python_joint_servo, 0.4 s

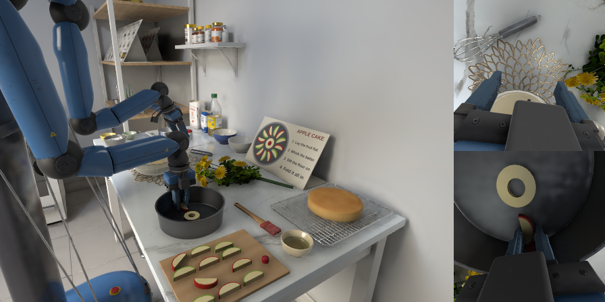R joints -30 2 90 0 -92 100, 396 -31 21, 0 0 -100, -94 -34 0, 23. L joints 25 -8 122 0 -91 0, 421 377 156, 35 16 -92, 43 -90 0, 94. Torso joints 729. Base. Camera 382 -851 502, 20 92 -34, 98 -21 0
right.servo_j([-0.527, 0.028, 1.573, 0.002, -1.598, 1.748])
right.gripper.move(0.023)
left.servo_j([0.444, -0.145, 2.127, 0.003, -1.584, 0.005])
left.gripper.move(0.094)
torso.move(0.729)
base.move(0.000, 0.000, 0.000)

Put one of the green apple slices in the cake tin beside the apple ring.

right.servo_j([-0.517, 0.020, 1.703, 0.003, -1.719, 1.703])
